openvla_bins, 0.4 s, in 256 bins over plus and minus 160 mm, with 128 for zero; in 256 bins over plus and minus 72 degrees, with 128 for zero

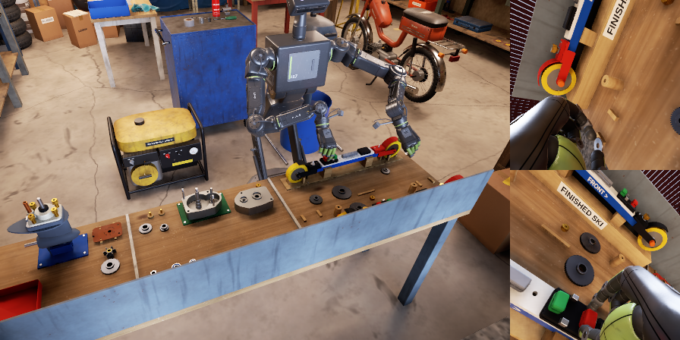R 324 -60 1620, -7 78 62, 35 60 -72, 9, tips 17 29 124, 18 61 126, 7 45 63, -10 43 56, -22 42 51. L 712 -73 1649, 41 66 63, -15 -63 76, 6, tips 18 -31 107, 18 -61 108, 6 -44 67, -10 -42 60, -21 -40 54. Base. Camera 1089, 1 -77 -64

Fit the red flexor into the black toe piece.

127 127 128 128 128 128 32 125 108 134 127 147 135 128 128 128 128 128 128 128 128 128 128 128 128 128 128 128 8 128 128 128 128 128 128 128 128 128 128 128 128 128 128 128 128 128 128
